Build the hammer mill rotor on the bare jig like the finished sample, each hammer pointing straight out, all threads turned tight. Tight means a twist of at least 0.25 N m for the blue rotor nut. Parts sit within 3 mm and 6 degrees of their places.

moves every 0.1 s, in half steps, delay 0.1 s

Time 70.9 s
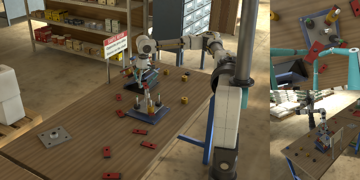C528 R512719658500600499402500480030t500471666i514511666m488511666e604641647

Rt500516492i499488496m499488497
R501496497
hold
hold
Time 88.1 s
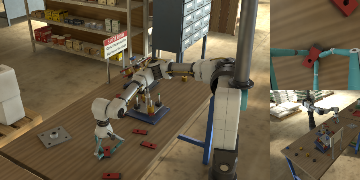C528 R463753544500600500401500487031t500473665i513513665m485513664e527662607

R501494497
R502484499
R502474499
R508460516501504502500e510474520
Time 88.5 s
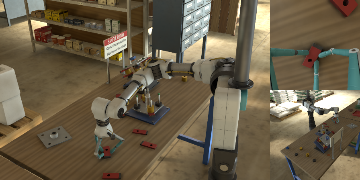C528 R463752544500600500401500487030t500472666i512512664m487513664e527662607

R520450544500512500500t500515493i496492496m505491495
R534444579500524500500
R545440612500538500500
R553440630500552500500e589466592
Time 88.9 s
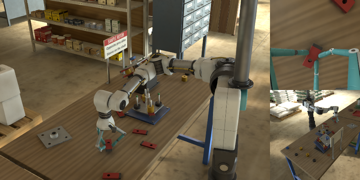C528 R466745551500600500400500495029t500473666i511512664m487513664e531658613

R556440637500564500500i497491497m505490496e597466590
R558442641501576497500e603466584
R559444643501584497500e606472576
R557444644501588497500m504489495e609472568
